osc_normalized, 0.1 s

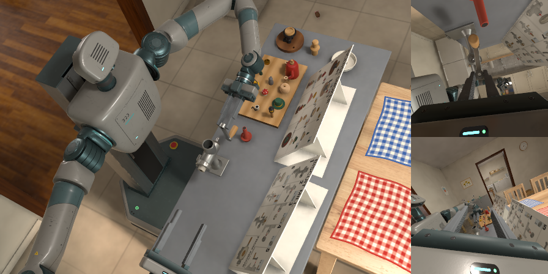R 543 -295 1189, -1 100 0, 84 1 -55, 70. L 403 115 964, -3 -97 -23, 99 -6 13, 25. Base. Camera 925 -473 2275, -37 34 -86, 87 46 -19

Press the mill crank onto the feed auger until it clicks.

[0.000, 0.000, 0.000, 0.000, 0.000, 0.000, -0.09, -0.023, 0.008, -0.081, -0.005, 0.046, 0.019, 1.00, 0.000, 0.000, 0.000]
